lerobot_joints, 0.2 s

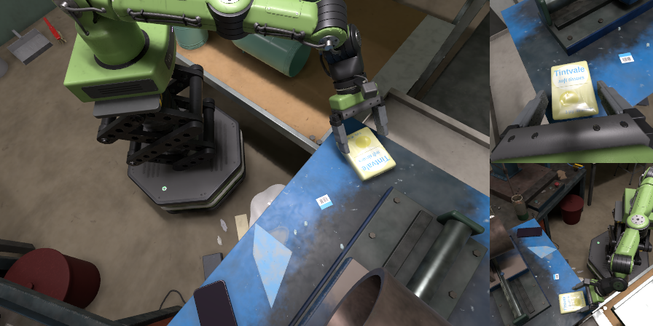R joints 22 97 101 16 55 -49 135, 605 -283 50, 25 -66 -70, -93 -36 1, 94. Torso joints 106. Camera 368 -583 644, -8 41 -91, 99 -6 -11
{"j1.pos": 22.1, "j2.pos": 97.0, "j3.pos": 100.5, "j4.pos": 16.0, "j5.pos": 55.3, "j6.pos": -49.4, "j7.pos": 134.9, "grip.pos": 100, "t1.pos": 105.7}

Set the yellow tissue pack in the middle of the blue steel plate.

{"j1.pos": 22.3, "j2.pos": 100.3, "j3.pos": 107.2, "j4.pos": 13.8, "j5.pos": 44.5, "j6.pos": -53.3, "j7.pos": 123.0, "grip.pos": 100, "t1.pos": 105.2}
